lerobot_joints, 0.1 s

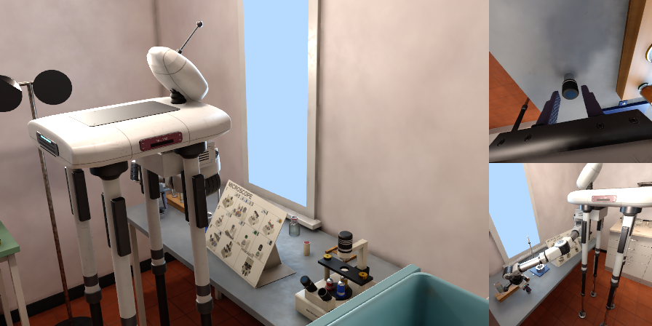R joints -105 85 104 53 75 89 -36, 369 588 57, -1 -29 -96, 100 -2 0, 41. Torso joints 673. Base. Camera -629 -1374 1026, 58 75 -33, 78 -62 -3
{"j1.pos": -104.6, "j2.pos": 85.5, "j3.pos": 104.4, "j4.pos": 52.7, "j5.pos": 74.9, "j6.pos": 89.4, "j7.pos": -35.8, "grip.pos": 37, "t1.pos": 672.8, "forward.pos": 0.0, "left.pos": 0.0, "turn_left.pos": 0.0}

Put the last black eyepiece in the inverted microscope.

{"j1.pos": -104.5, "j2.pos": 84.8, "j3.pos": 104.8, "j4.pos": 52.5, "j5.pos": 75.4, "j6.pos": 88.5, "j7.pos": -35.7, "grip.pos": 37, "t1.pos": 672.9, "forward.pos": 0.0, "left.pos": -0.2, "turn_left.pos": 0.0}
